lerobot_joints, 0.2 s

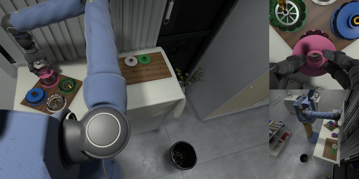R joints 99 4 -109 96 -69 7 70, 679 179 1039, -1 3 -100, -38 93 3, 34, tips 0 -29 176, 15 28 178, -15 28 178. Torso joints 859. Base. Camera -48 -267 1908, 50 -14 -86, -16 -99 7
{"j1.pos": 98.7, "j2.pos": 3.5, "j3.pos": -109.3, "j4.pos": 96.3, "j5.pos": -68.7, "j6.pos": 6.9, "j7.pos": 70.4, "grip.pos": 22, "thumb_x.pos": 0.0, "thumb_y.pos": -28.7, "thumb_z.pos": 176.2, "index_x.pos": 15.2, "index_y.pos": 27.8, "index_z.pos": 177.9, "middle_x.pos": -15.2, "middle_y.pos": 28.3, "middle_z.pos": 177.7, "t1.pos": 858.8, "forward.pos": 0.0, "left.pos": 0.0, "turn_left.pos": 0.0}

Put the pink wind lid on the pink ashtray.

{"j1.pos": 97.6, "j2.pos": 3.2, "j3.pos": -109.8, "j4.pos": 95.8, "j5.pos": -68.2, "j6.pos": 5.9, "j7.pos": 70.2, "grip.pos": 13, "thumb_x.pos": 0.0, "thumb_y.pos": -19.9, "thumb_z.pos": 173.4, "index_x.pos": 15.2, "index_y.pos": 20.9, "index_z.pos": 176.0, "middle_x.pos": -15.2, "middle_y.pos": 20.3, "middle_z.pos": 175.7, "t1.pos": 858.8, "forward.pos": 0.0, "left.pos": 0.0, "turn_left.pos": 0.0}
